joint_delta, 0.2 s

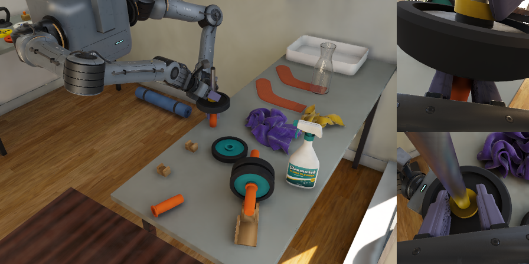R joints 94 16 -109 107 -22 -13 -81, 444 173 145, 20 74 -64, 96 -26 0, 37. L joints 58 62 -124 108 50 15 -121, 449 169 61, 64 -77 0, -77 -64 0, 27. Torso joints 587. Base. Camera 1099 -796 826, -49 64 -59, 81 59 -3

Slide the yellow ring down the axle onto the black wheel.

R500499500500499500501515 L500500500500500500500473 B500500500
